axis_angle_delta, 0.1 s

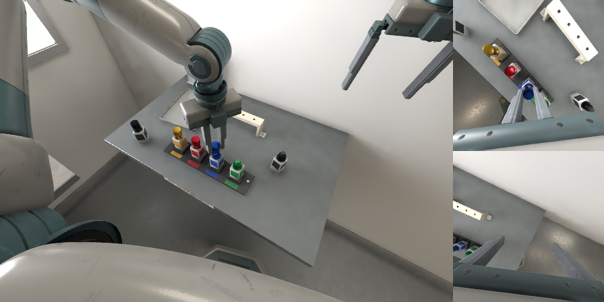R 584 -242 268, 0 0 -100, 0 -100 0, 128. L 426 127 117, 0 0 -100, 63 -77 0, 27. Base. Camera 126 17 536, 56 14 -81, 25 -97 0

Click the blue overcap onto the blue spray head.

right position: 0.0 0.0 0.0; rotation: -0.96 0.26 0.03 0.1
left position: 0.0 0.0 -0.7; rotation: -0.87 -0.48 0.07 0.2; gripper: 0.1
base: 0.0 0.0 0.0
